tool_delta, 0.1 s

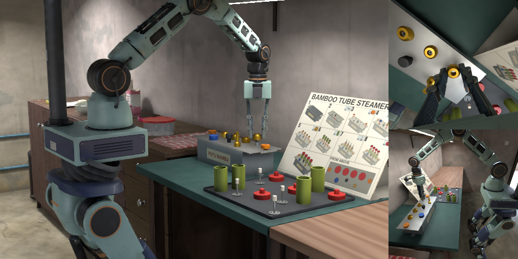R 219 364 2001, 0 100 0, 99 0 -12, 31. Base. Camera 1283, 0 17 98, 100 1 0

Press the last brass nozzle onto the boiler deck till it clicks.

R500500500500500500488 B500500500
